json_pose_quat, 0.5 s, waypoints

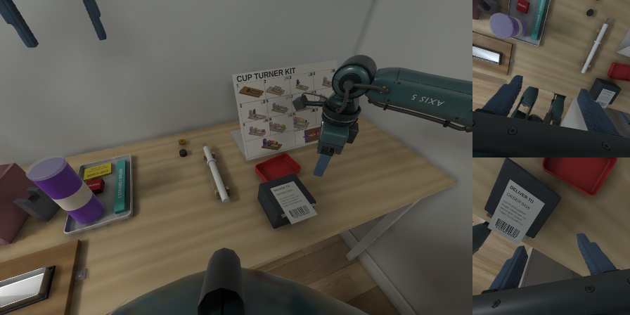R 458 -233 178, -1 0 -100, 91 -42 -1, 72. L 462 229 460, 0 0 -100, 38 -93 0, 80. Base. Head -3 44. Camera 111 -5 536, 71 -3 -70, -5 -100 0
{"right": {"position": [0.458, -0.233, 0.178], "rotation": [0.002, -0.842, -0.539, 0.004], "gripper": 0.072}, "left": {"position": [0.462, 0.229, 0.460], "rotation": [0.001, -0.981, -0.192, -0.001], "gripper": 0.080}, "base": [0.000, 0.000, 0.000], "head": [-0.049, 0.774]}

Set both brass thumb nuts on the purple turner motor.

{"right": {"position": [0.458, -0.232, 0.178], "rotation": [0.001, -0.842, -0.539, 0.004]}, "left": {"position": [0.462, 0.230, 0.460], "rotation": [0.000, -0.981, -0.192, -0.001]}, "base": [0.018, -0.048, -0.004]}
